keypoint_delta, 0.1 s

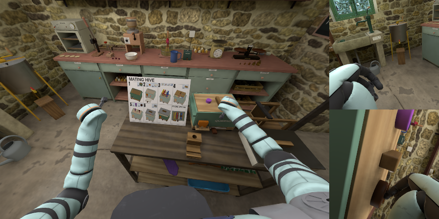R 438 484 542, 83 52 20, -21 -4 98, 37, tips 13 6 105, 10 74 105, 5 36 62. L -355 431 387, -1 82 57, 99 6 -8, 23, tips 14 -14 91, 14 -64 91, 5 -36 62. Base. Head -6 45. Camera 1566, 0 70 71, 100 0 0

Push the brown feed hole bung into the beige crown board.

R500504502499500502501502493t500500500i505498500m500500500 L501500501504501500495500501t500500500i499499501m500500500 B500500500
